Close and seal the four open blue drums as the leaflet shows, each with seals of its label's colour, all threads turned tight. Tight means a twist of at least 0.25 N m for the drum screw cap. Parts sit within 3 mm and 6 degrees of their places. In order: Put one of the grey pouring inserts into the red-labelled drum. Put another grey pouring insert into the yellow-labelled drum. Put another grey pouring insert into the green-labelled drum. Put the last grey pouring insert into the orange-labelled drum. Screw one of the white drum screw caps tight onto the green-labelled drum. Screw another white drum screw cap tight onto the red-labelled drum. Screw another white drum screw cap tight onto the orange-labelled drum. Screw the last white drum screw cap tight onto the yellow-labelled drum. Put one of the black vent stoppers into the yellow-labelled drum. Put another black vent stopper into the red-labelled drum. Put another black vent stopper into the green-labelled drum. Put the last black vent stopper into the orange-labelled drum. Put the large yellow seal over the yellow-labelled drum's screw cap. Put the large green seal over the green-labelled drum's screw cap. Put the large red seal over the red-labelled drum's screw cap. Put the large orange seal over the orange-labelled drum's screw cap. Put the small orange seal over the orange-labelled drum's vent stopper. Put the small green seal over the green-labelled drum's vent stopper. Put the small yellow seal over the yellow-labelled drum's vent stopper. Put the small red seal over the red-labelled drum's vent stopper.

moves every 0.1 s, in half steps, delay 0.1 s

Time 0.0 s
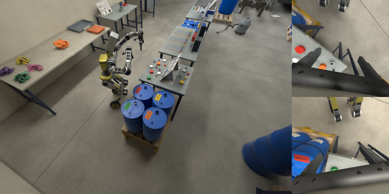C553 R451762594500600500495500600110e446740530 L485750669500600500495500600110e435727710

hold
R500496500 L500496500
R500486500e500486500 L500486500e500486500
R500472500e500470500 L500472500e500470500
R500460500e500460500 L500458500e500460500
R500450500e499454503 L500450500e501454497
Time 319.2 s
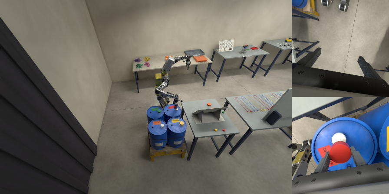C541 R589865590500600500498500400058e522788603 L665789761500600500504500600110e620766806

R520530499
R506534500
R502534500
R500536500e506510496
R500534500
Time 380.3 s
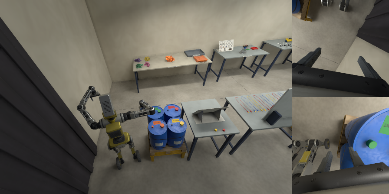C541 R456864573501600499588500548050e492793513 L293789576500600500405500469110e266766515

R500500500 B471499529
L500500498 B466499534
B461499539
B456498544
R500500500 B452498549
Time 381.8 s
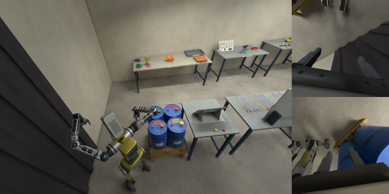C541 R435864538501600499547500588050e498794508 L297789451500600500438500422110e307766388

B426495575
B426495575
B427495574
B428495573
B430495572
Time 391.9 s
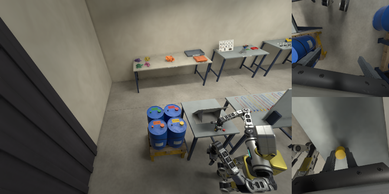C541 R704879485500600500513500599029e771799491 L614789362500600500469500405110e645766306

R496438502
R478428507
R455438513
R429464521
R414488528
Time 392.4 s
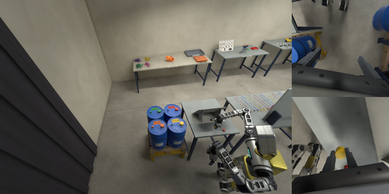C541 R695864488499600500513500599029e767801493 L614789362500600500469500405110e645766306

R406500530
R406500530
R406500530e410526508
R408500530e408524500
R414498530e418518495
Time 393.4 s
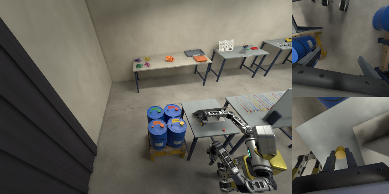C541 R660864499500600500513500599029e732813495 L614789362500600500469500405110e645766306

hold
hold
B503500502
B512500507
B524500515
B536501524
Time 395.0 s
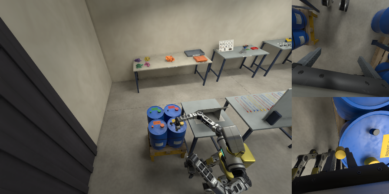C541 R563864482500600500483500599029e631813498 L558789337500600500497500400110e603766292

B522500514
R504498504 L504498504 B509500506
hold
hold
hold
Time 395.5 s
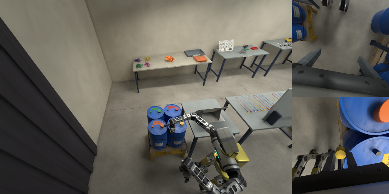C541 R553864478499600500480500598029e623813497 L552788333500600500501500400110e600766290

hold
hold
R500500500
hold
hold
hold
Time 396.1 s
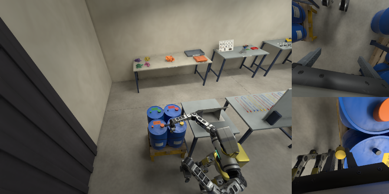C541 R552864478499600500480500598029e622813497 L552789333500600500501500400110e600766290

R506500528
R514500557
R519500583
R520500593
R520500599
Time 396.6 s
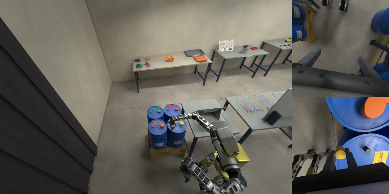C541 R555864491499600500480500598029e627812499 L552789333500600500501500400110e600766290

R522502599500500498500
R520510591
R517518575
R511526545502500500500
R505532520
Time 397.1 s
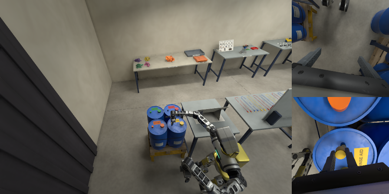C541 R561868515500600499480501598029e631811501 L552789333500600500501500400110e600766290

R500534504
R498532500
R500530500
R500530500
R500526500
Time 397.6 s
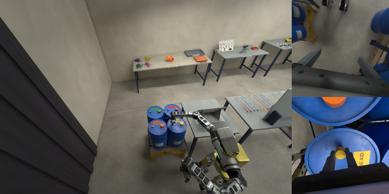C541 R561876516500600500480500598029e631813501 L552789333500600500501500400110e600766290

R500522498
R500512500
hold
hold
R502504500
R502498500
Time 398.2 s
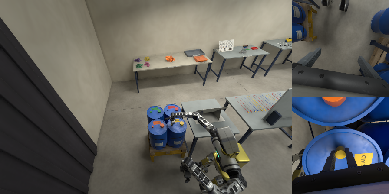C541 R561878516500600500480500598029e631814500 L552789333500600500501500400110e600766290

hold
hold
hold
R502498500500500500521
hold
hold
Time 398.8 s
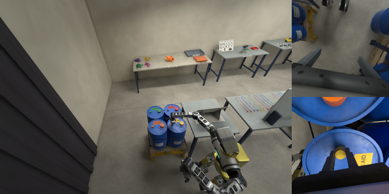C541 R561878516500600500480500598046e631814501 L552789333500600500501500400110e600766290

hold
R498482500
R498448498
R495432480
R487440449
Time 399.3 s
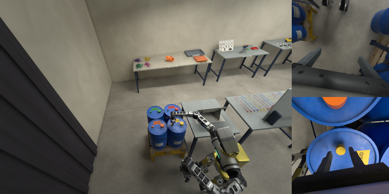C541 R561869514500600500480500598050e632811501 L552789333500600500501500400110e600766290

R477462421
R470484406
R472498404
R474500409
R482500435
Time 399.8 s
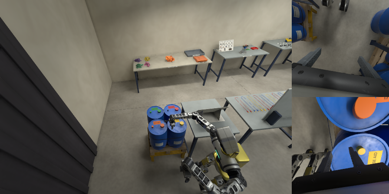C541 R554864493500600500480500598050e627812499 L552789333500600500501500400110e600766290

R492500468e488496495
hold
hold
hold
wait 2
B495500498
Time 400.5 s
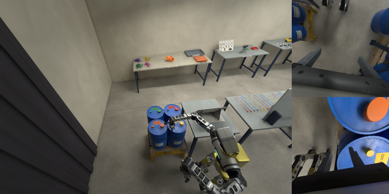C541 R552864487500600500480500598050e624812498 L552789333500600500501500400110e600766290

B485500495
B474500492
B464500489
B455501486
R500500500 B448501483
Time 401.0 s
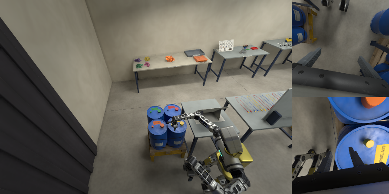C541 R565864489500600500482500598050e636812499 L561789336500600500498500400110e608766292

B442501481
B437501480
R502500502 B433501479
B432501478
B433502478
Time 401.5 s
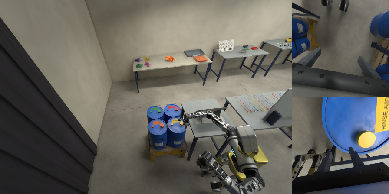C541 R610864496500600500490500600050e687812500 L594789343500600500490500400110e640766296

B435502479
B438501480
B443501482
R498500500 B450501484
B459500487
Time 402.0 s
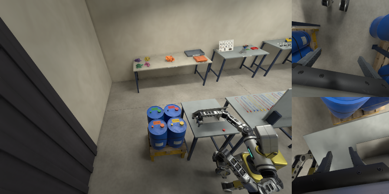C541 R653864499500600500497500600050e728812497 L625788348500600500483500401110e667766297

B468500490
B478500493
B488500496
hold
hold
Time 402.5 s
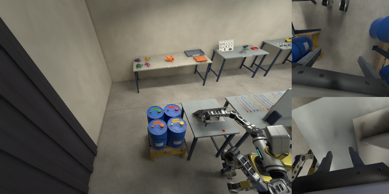C541 R669864500500600500500500600050e741812496 L638788349500600500480500402110e675766297

hold
hold
hold
R532500492
R567500484
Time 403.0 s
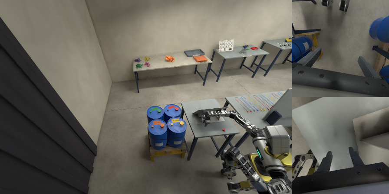C541 R669864499500600500500500600050e743812496 L637789349500600500480500402110e675766297

R591500478
R601500474
R602500471
R605500473
R605500473
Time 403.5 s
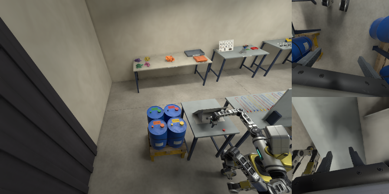C541 R694864493499600500500500600050e769804498 L637789349500600500480500402110e675766297

R607500473
R605500473e598456470
R603500473e594458460
R593500474
R581500479
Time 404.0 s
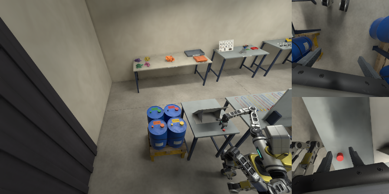C541 R722864486500600500500500600050e794791489 L637789349500600500480500402110e675766297

R547500487
hold
hold
R500500502
hold
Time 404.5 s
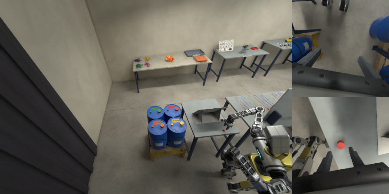C541 R730864483500600500500500600050e800788485 L637789349500600500480500402110e675766297

R500504500
R500528502
R500554502
R500560500
R500554500
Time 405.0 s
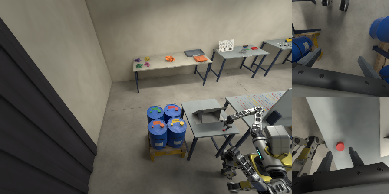C541 R730872483500600500500500600050e796789487 L637789349500600500480500402110e675766297

R500538500
R500524500
R500510500
hold
hold
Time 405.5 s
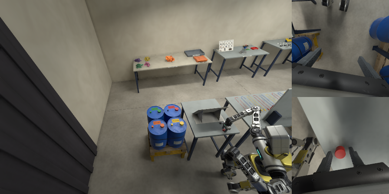C541 R730879483500600500500500600050e794790489 L637789349500600500480500402110e675766297

R500500500500500498466
hold
R500500500500500500500
hold
hold
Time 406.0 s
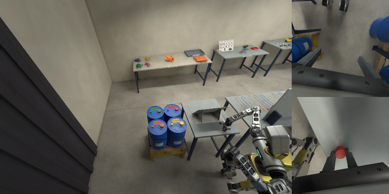C541 R731879483500600500500500600029e794790489 L637789349500600500480500402110e675766297

hold
R500472500
R502442500e527494484
R502428500e531492480
R502434500e523492483
R502460500e511500491
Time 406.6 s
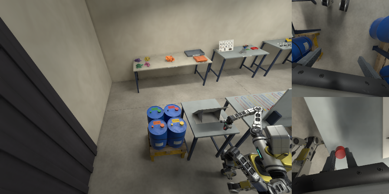C541 R731869484500600500500500600029e798789486 L637789349500600500480500402110e675766297

hold
hold
hold
hold
hold
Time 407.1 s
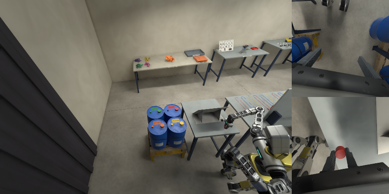C541 R731864483501600500500500600029e800789485 L637789349500600500480500402110e675766297

B502500500
B506500500
B513500501
R498500500 B519500501
B526500501
B532500501
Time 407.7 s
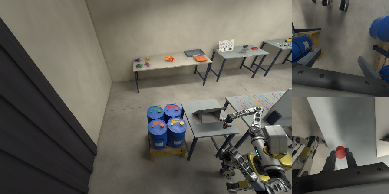C541 R725864485500600500500500600029e792789486 L631789350500600500480500402110e668766298

B538500502
B543500502
B548500502
B553500502
B558500502
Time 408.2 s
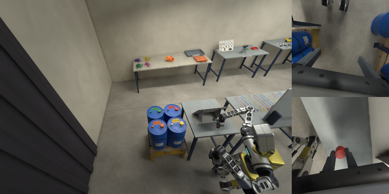C541 R702864489500600500500500600029e767789491 L609788353500600500481500402110e644766302

B561500503
B565500503
B568500503
B570501503
B571501503
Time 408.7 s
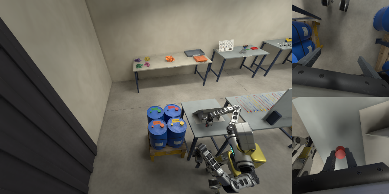C541 R666864495500600500498500600029e731789498 L575789359500600500482500402110e610766308

B573500503
B574500503
B574500503
B573500503
B571500503
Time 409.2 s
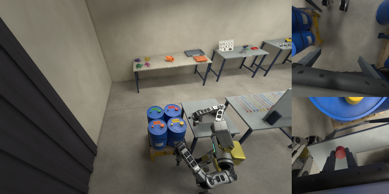C541 R626864501500600500497500600029e691789505 L536789364500600500483500401110e572766314

B569500503
B567500503
B565500503
B561500502
B557500502
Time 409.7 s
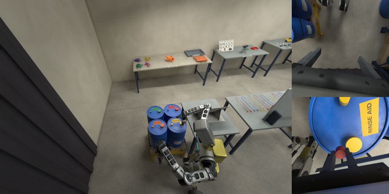C541 R589864507501600500496500600029e654789512 L500789369500600500484500401110e538766319

B553501502
B548501502
B542500502
B537500502
B531500501
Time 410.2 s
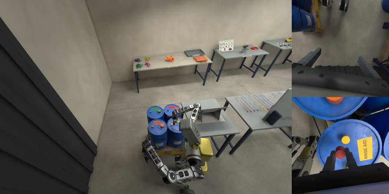C541 R564864510501600500496500600029e633789515 L476789371500600500485500401110e517766321

B525500501
B518500501
B512500501
hold
hold
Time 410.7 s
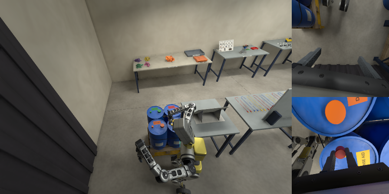C541 R551864512501600500495500600029e620789517 L464789373500600500485500401110e505766323

hold
hold
hold
hold
hold
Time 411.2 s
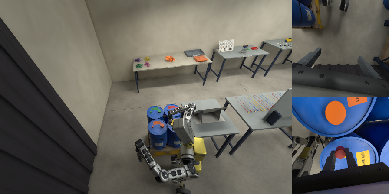C541 R551864512500600500495500600029e620789517 L464789373500600500485500401110e505766323

R502500530
R504500562
R506500588
R506500600
R507500606e492510506
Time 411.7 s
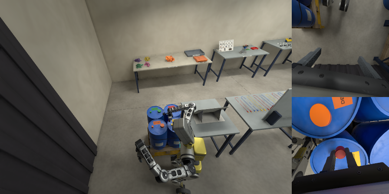C541 R552864529500600499495501600029e620788517 L464789373500600500485500401110e505766323

R507500606e487516511
R507500606
R505500606
R505500606
R507500606
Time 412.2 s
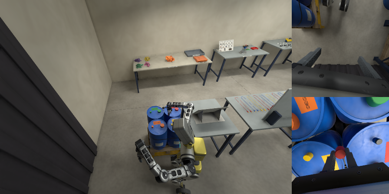C541 R554864558500600499495501600029e613792521 L464789373500600500485500401110e505766323

R507500606
R505502606
R504508598
R503518584
R503526552
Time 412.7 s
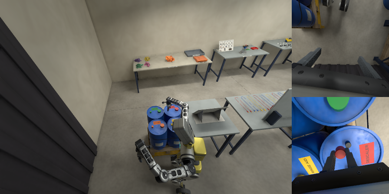C541 R556866584500600499495501600029e598799527 L464789373500600500485500401110e505766323

R502532524
R501534508
R498532500
R498532500
R500530500
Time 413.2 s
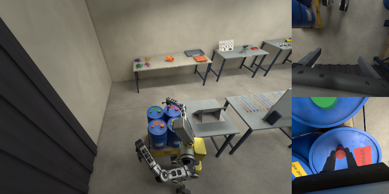C541 R556875587500600500495500600029e593802528 L464789373500600500485500401110e505766323

R500526500
R500520500
R500512500
R500508500
hold
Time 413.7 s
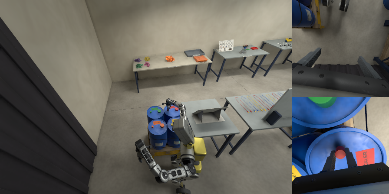C541 R556878587500600500495500600029e592803528 L464789373500600500485500401110e505766323

hold
R500502500
R500498500
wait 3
R500498500500500500522
hold
